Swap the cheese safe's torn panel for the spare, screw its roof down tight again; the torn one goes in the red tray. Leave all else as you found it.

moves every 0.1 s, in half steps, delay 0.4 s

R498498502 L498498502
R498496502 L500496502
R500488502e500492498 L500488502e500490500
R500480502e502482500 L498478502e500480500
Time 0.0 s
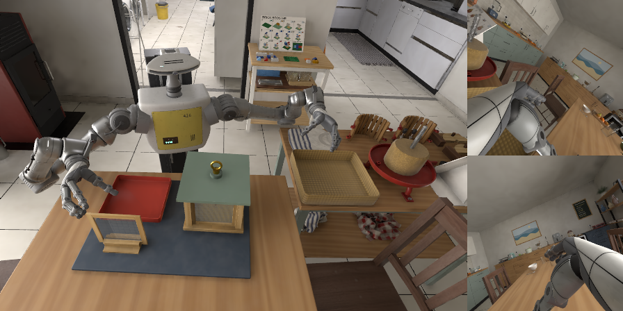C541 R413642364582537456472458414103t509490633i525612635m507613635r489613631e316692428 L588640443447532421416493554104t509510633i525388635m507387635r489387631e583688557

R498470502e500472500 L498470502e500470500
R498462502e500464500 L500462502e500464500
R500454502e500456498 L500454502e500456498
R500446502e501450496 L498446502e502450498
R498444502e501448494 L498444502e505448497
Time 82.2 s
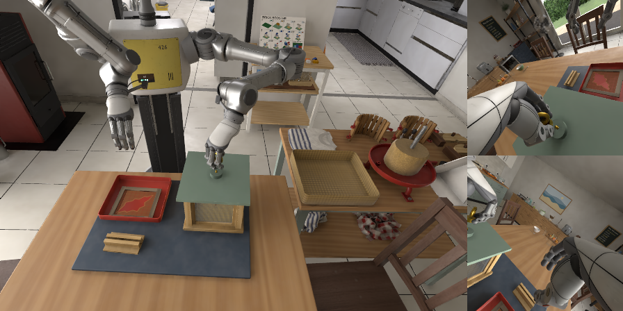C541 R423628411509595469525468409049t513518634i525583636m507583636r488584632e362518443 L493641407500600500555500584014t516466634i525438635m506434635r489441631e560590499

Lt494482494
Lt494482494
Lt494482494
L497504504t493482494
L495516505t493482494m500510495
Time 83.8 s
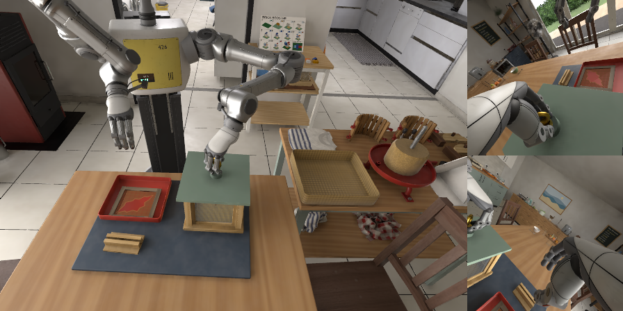C541 R423628412509595469525468409049t513518634i525583636m507583636r488584632e362518443 L492648408500600499565500576014t516467634i525439635m506435634r489441631e560594498

Lt493481494
L497496504500500500500t493482494i498506498
Rt501505500i500495500m500496500r500496500 L497496504500512500500t496491497i499503499m500505498
Ri500497499m500498499r500495500 L497498504500532500500t500500499i501500500m500501500
Rt501512498i500494499m500496499 L498498502500548500500t500501500m500499500r500499500
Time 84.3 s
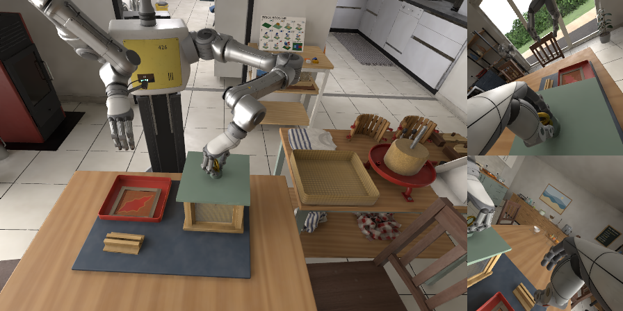C541 R423628411509595469525468409049t513518634i525583636m507583636r488584632e362518443 L492649407500600500588500547013t516466634i526439635m507434634r489441631e557594494

Rt499500500i500499500m500499500 L498496502500554500500i500499500
Rt500505499i500496500m500498500 L498496502500554500500t500501500m500499500r500498500
Rt499496501i500501500 L498498502500554500500i500498500m500499500r500498500e465506454
Ri500501500 L496496499499542494500t499503500i500495500m500495500r500495500
L496494499500520482500t499507500i500488500m500492500r500491500
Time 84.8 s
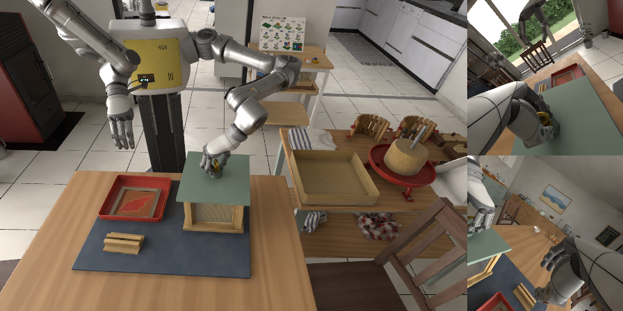C541 R423628411509595469525468409038t514525634i525579635m507580635r488580632e362518443 L492649408500600500596500528016t516468633i526438635m507433635r489440631e555596490

L494492501497506473500t498510500i499486500m500491500r500486500
L490488500496500469500t499506500r500487500
L485488495497500467500t500501500
L480492488496500469500r500496500
L473496482499494477500
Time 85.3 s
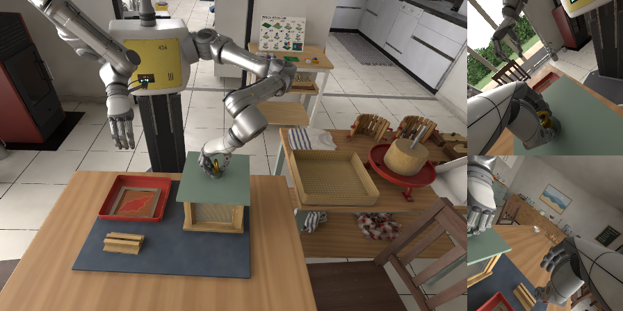C541 R423628411509595469525468409039t514523634i525578635m507578635r488579632e362518444 L492649407505600499599495490027t515473634i526432635m507427635r489434631e548596481

L466498479500482490500
L460498484498474498500
L457498499498472500500e486494487
L464498517498472500500t501496500
L477496532500472502500t501495500
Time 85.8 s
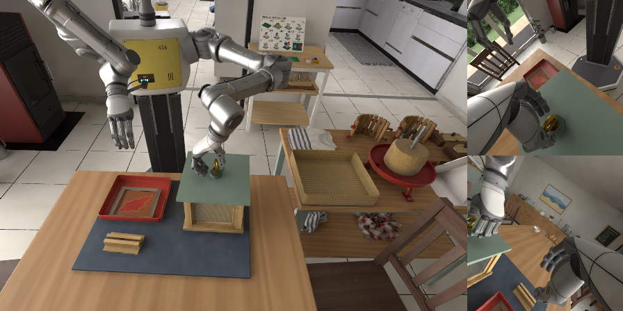C541 R423628411509595469525468409039t514523634i525578635m507578635r488579632e362518444 L489647404531595498595469491040t514478634i525422635m507422635r489421631e542589475

L497498536500470502500t501494500
L517498534500470500500
L534500521500470500500
L544500503500472502500t500502500
L542500484500472502500t499504501i500500501
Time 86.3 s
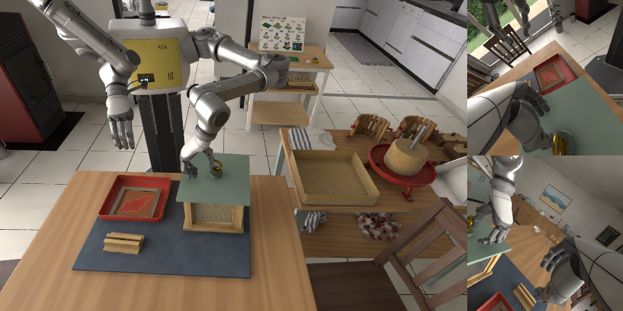C541 R423628411509595469525468409039t514523634i525578635m507578635r488579632e362518443 L481647405532595505593467515040t514478634i525422635m507422635r489421631e540587473

L536500467500472500500t499506501
L519500457500472500500t499507501
L500498453500472500500t499507501
L482498459498472500500e473498472
L467496473498472500500e475496474
